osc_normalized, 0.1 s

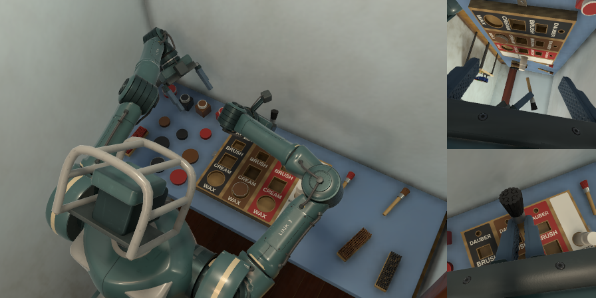R 543 -58 214, 58 -23 -78, -20 -97 13, 10. L 540 206 199, -23 -75 -63, 97 -25 -5, 110. Base. Camera -171 -427 1369, 43 33 -84, 52 -85 -7

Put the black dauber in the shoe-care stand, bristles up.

[0.010, 0.124, 0.031, 0.005, -0.115, -0.015, 1.00, 0.000, 0.000, 0.000, 0.000, 0.000, 0.000, -1.00, 0.000, 0.000, 0.000]
